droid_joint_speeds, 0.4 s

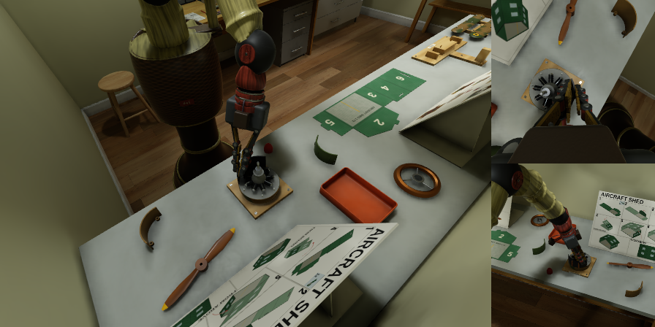R joints -18 35 18 89 -36 34 82, 687 124 87, 24 -26 -94, -58 -81 8, 7. Torso joints 287. Base. Camera 1079 71 567, -63 11 -77, 26 96 -7

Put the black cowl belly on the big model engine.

[0.00, 0.01, -0.01, -0.01, 0.01, 0.01, -0.02, 0.82, 0.000, 0.000, 0.000, 0.000]
